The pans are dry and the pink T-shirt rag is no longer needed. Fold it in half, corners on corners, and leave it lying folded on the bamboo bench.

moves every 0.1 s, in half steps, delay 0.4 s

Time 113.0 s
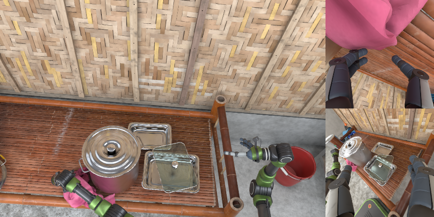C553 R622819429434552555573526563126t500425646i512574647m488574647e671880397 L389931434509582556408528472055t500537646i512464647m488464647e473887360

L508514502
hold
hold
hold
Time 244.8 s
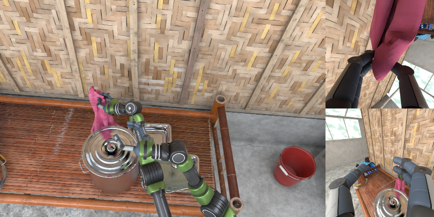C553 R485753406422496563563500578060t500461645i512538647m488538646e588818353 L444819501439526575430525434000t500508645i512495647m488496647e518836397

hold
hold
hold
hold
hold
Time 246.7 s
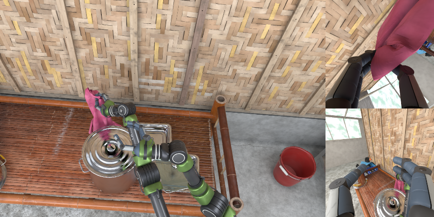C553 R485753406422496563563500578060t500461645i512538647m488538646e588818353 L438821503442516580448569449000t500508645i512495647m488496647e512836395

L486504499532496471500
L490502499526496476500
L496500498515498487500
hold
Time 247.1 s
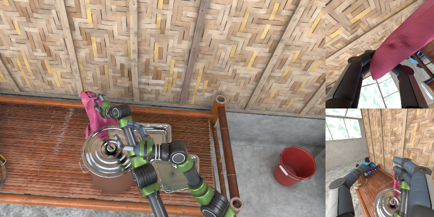C553 R485753406422496563563500578060t500461645i512538647m488538646e588818353 L435822504443510581466587465000t500508645i512495647m488496647e508836393

hold
hold
hold
hold
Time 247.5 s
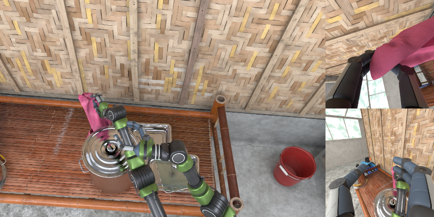C553 R485753406422496563563500578060t500461645i512538647m488538646e588818353 L433823504442507581476594474000t500508645i512495647m488496647e506838393

hold
hold
hold
hold
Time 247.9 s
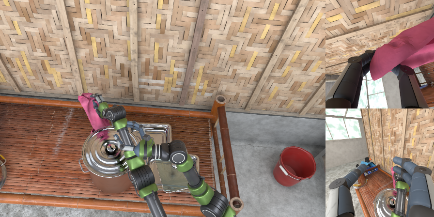C553 R485753406422496563563500578060t500461645i512538647m488538646e588818353 L433823504442507581476594475000t500508645i512495647m488496647e506838393

hold
hold
hold
hold
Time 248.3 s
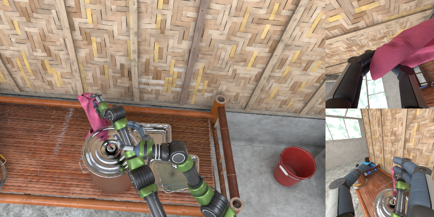C553 R485753406422496563563500578060t500461645i512538647m488538646e588818353 L433823504442507581476594475000t500508645i512495647m488496647e506838393

hold
hold
hold
hold
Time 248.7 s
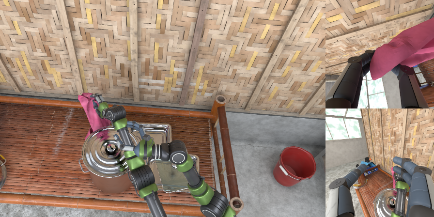C553 R485753406422496563563500578060t500461645i512538647m488538646e588818353 L433823504442507581476594475000t500508645i512495647m488496647e506838393

hold
hold
hold
hold
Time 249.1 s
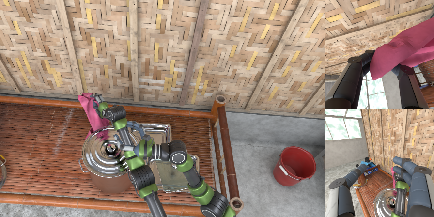C553 R485753406422496563563500578060t500461645i512538647m488538646e588818353 L433823504442507581476594475000t500508645i512495647m488496647e506838393

hold
hold
hold
hold
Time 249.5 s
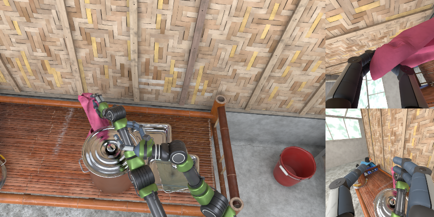C553 R485753406422496563563500578060t500461645i512538647m488538646e588818353 L433823504442507581476594475000t500508645i512495647m488496647e506838393

hold
hold
hold
hold
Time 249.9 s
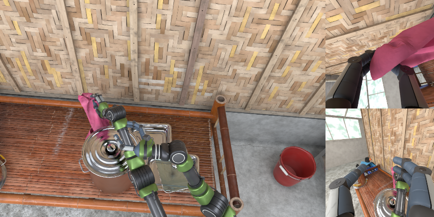C553 R485753406422496563563500578060t500461645i512538647m488538646e588818353 L433823504442507581476594475000t500508645i512495647m488496647e506838393

hold
hold
hold
hold
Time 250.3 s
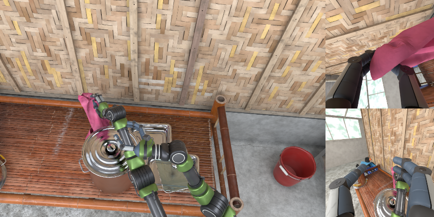C553 R485753406422496563563500578060t500461645i512538647m488538646e588818353 L433823504442507581476594475000t500508645i512495647m488496647e506838393

hold
hold
hold
L505500501497506506500
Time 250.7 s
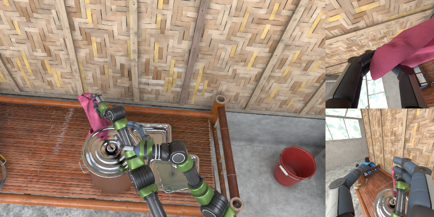C553 R485753406422496563563500578060t500461645i512538647m488538646e588818353 L433823504442507581476594475000t500508645i512495647m488496647e506838393

L510504506492510514500
L513510511487514521500
L514512513484516525500
L515512514483518526500
L515510514483518526500
L516510512483518526500
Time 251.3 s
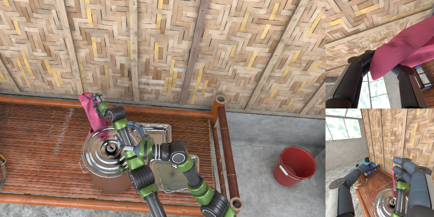C553 R485753406422496563563500578060t500461645i512538647m488538646e588818353 L434824506447507584466590471000t500508645i512495647m488496647e506839393

L516510512484518525500
L513510511486516524500
L510506510489512520500
L509502504494508513500
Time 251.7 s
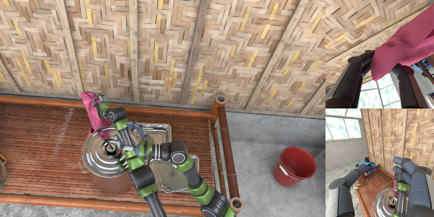C553 R485753406422496563563500578060t500461645i512538647m488538646e588818353 L436826508454508588452581467000t500508645i512495647m488496647e507841394

hold
L504498495
hold
hold
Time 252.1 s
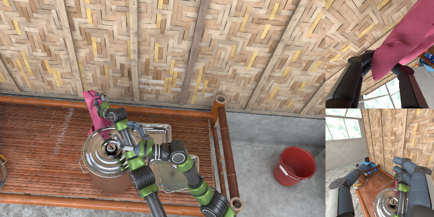C553 R485753406422496563563500578060t500461645i512538647m488538646e588818353 L438828511460510591440572466000t500508645i512495647m488496647e507842394

hold
hold
hold
hold
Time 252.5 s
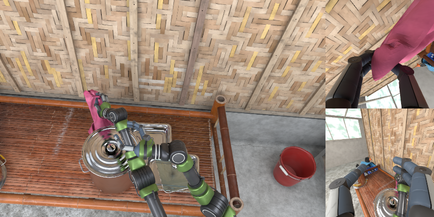C553 R485753406422496563563499578060t500461645i512538647m488538646e588818353 L438828511461510591439572466000t500508645i512495647m488496647e507843394

hold
hold
hold
hold
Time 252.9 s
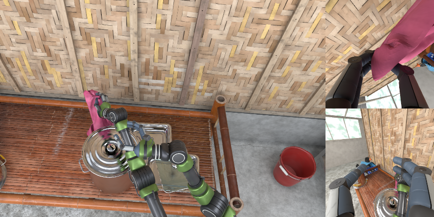C553 R485753406422496563563500578060t500461645i512538647m488538646e588818353 L438828511461510591439572466000t500508645i512495647m488496647e507843394

hold
hold
hold
hold
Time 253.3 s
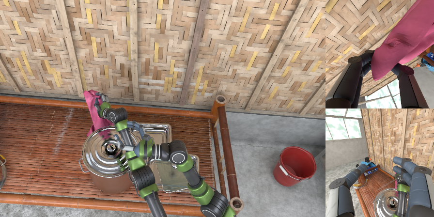C553 R485753406422496563563500578060t500461645i512538647m488538646e588818353 L438828511461510591439572466000t500508645i512495647m488496647e507843394

hold
hold
hold
hold
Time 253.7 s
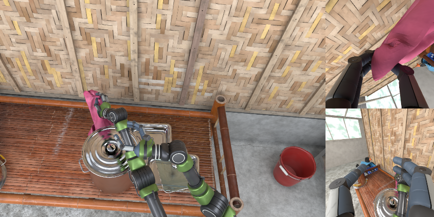C553 R485753406422496563563500578060t500461645i512538647m488538646e588818353 L438828511461510591439572466000t500508645i512495647m488496647e507843394

hold
hold
hold
hold
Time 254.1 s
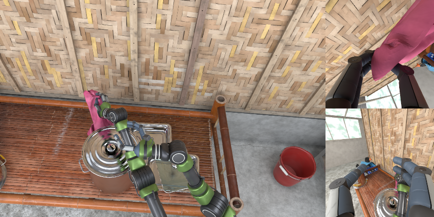C553 R485753406422496563563500578060t500461645i512538647m488538646e588818353 L438828511461510591439572466000t500508645i512495647m488496647e507843394

L503502501497504506500
L501508506495508515500
L499514507490512519500
L499516505490512519500
L498516501489512520500
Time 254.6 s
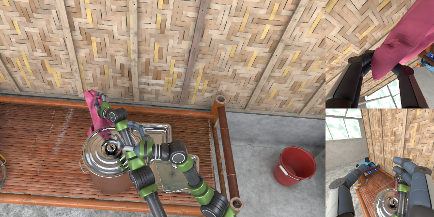C553 R485753406422496563563500578060t500461645i512538647m488538646e588818353 L438828511461510592438571466000t500508645i512495647m488496647e507843394

L494518497488510519500
L481524488489506513500
L466528480492500507500
L454530471494496501500
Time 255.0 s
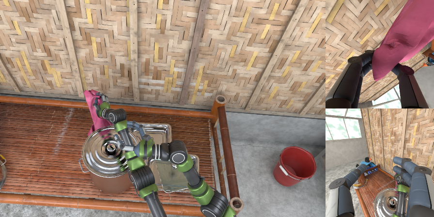C553 R485753406422496563563499578060t500461645i512538647m488538646e588818353 L438832513467512594427560467000t500508645i512495647m488496647e506844394

L448528465495494499500
L446524462495492499500
L444522458
L445522460496494500500
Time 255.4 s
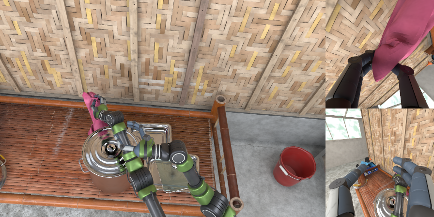C553 R485753406422496563563499578060t500461645i512538647m488538646e588818353 L431837510467516593425555464000t500508645i512495647m488496647e504846393

L444524458496494498500
L447526459496494498500
L448528458498494497500
L448530458498496497500
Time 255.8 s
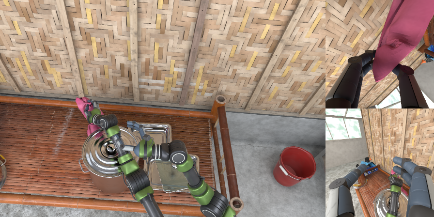C553 R485753406422496563563499578060t500461645i512538647m488538646e588818353 L421842504463519591427555459000t500508645i512495647m488496647e499848391

L448530458497496495500
L447528456498496497500
L452528456498494497500
L456528459498494497500
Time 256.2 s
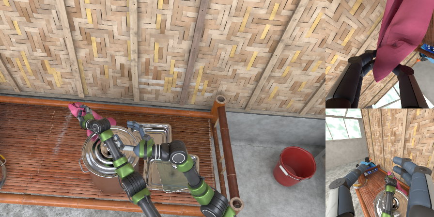C553 R485753406422496563563500578060t500461645i512538647m488538646e588819353 L411847497461521590429556456000t500508645i512495647m488496647e495851388

L460526463
L473514474499498498500
L488506484
hold
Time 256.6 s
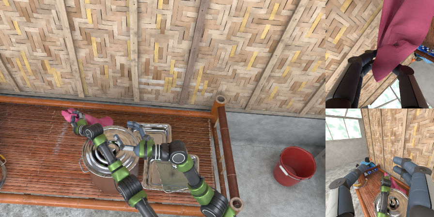C553 R485753406422496563563499578060t500461645i512538647m488538646e588819353 L403852491459523588432557454000t500508645i512495647m488496647e490853385

hold
hold
hold
hold
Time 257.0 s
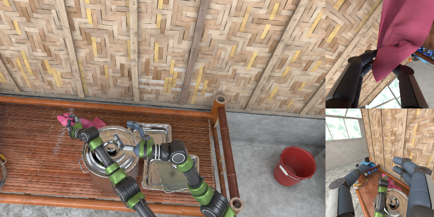C553 R485753406422496563563500578060t500461645i512538647m488538646e588819353 L400855488459524588433557453000t500508645i512495647m488496647e488854384

hold
hold
hold
hold
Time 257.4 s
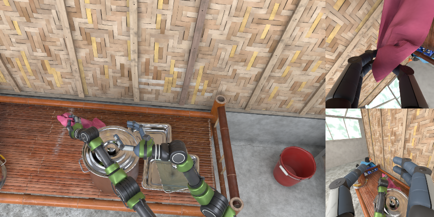C553 R485753406422496563563500578060t500461645i512538647m488538646e588819353 L400855488459524588433557453000t500508645i512495647m488496647e488854384

hold
L485504481501496497500
L466512464501494495500
L452520449504490491500
L450522445504490491500
L451526447503490489500
L451528447503490489500
L453530446503490489500
L457534444501492490500
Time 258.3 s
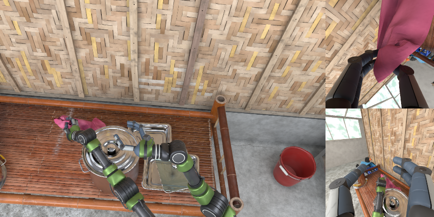C553 R485753406422496563563499578060t500461645i512538647m488538646e588819353 L393857483456524587437560451000t500508645i512495647m488496647e485855381

L458536446501492490500
L459536445502492492500
L460538447502492492500
L463542447502492492500
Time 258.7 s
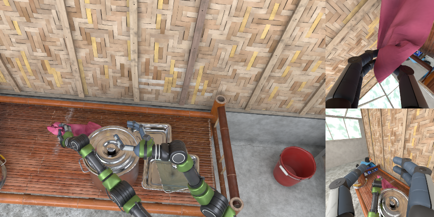C553 R485753406422496563563499578060t500461645i512538647m488538646e588819353 L383864473453526584445565448000t500508645i512495647m488496647e481856377

L468540452502494492500
L473536456502494492500
L483524470
L493510483
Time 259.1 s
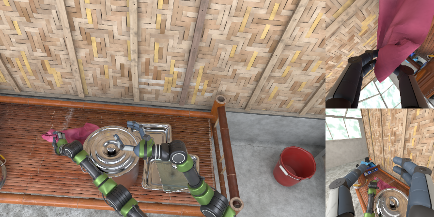C553 R485753406422496563563499578060t500461645i512538647m488538646e588819353 L377870465450528582450568447000t500508645i512495647m488496647e477860373

hold
hold
hold
hold
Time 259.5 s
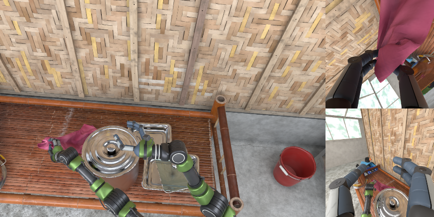C553 R484753406422496563563499578060t500461645i512538647m488538646e588819353 L372876459449529581455571446000t500508645i512495647m488496647e475862370

hold
L505496497
hold
L505496497
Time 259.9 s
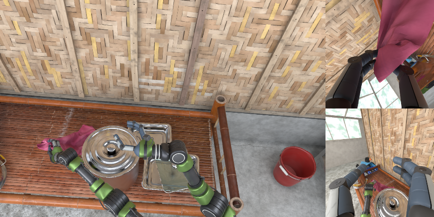C553 R485753406422496563563499578060t500461645i512538647m488538646e588819353 L372876459449529581455571446000t500508645i512495647m488496647e475862370

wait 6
L494516481501494495500
L482536464501490490500
L473556449502486487500
L472562442502486487500
L473566440501486486500
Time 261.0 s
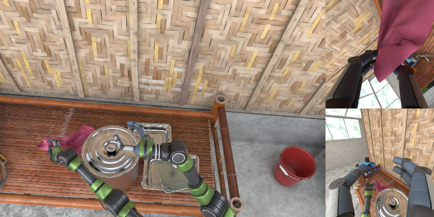C553 R485753406422496563563499578060t500461645i512538647m488538646e588819353 L372876459449529581455571446000t500508645i512495647m488496647e475862370

L475566440501486486500
L479568443503484485500
L481570442504480484500
L482570444504478484500
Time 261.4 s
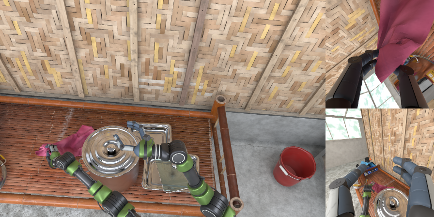C553 R484753406422496563563499578060t500461645i512538647m488538646e588819353 L367886451445532577464575444000t500508645i512495647m488496647e473867366

L484570444504474484500
L486570443504474484500
L491570443506472483500
L490570441507474484500
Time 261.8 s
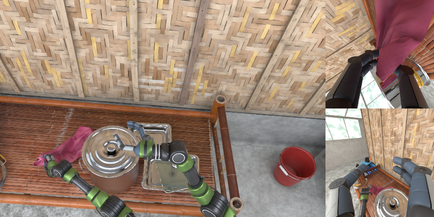C553 R485753406422496563563499578060t500461645i512538647m488538646e588819353 L362899442441536572478578442000t500508645i512495647m488496647e471871363

L491568440507472484500
L490568439507472484500
L492566438507472484500
L494564437505472485500
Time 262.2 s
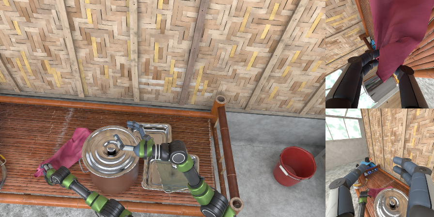C553 R485753406422496563563499578060t500461645i512538647m488538646e588819353 L359913431433541562497582443000t500508645i512495647m488496647e470877360

L496560436505472485500
L497552442506474487500
L497542451506478490500
L500526468503486494500
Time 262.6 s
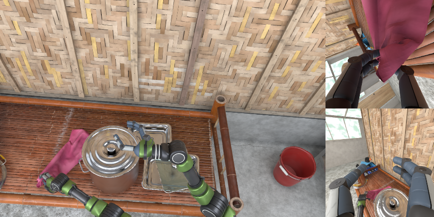C553 R485753406422496563563499578060t500461645i512538647m488538646e588819353 L357924422428544554512584447000t500507645i512495647m488496647e469882357

hold
hold
hold
hold
